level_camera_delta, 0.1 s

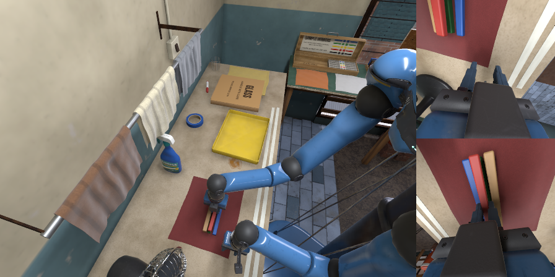R 24 955 418, 0 100 0, -96 0 29, 15. L 78 949 250, -17 99 5, 94 17 -28, 40. Base. Camera 1845, -1 75 66, 100 1 0

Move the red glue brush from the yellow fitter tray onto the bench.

R505503498500499500485 L500500500 B500500500
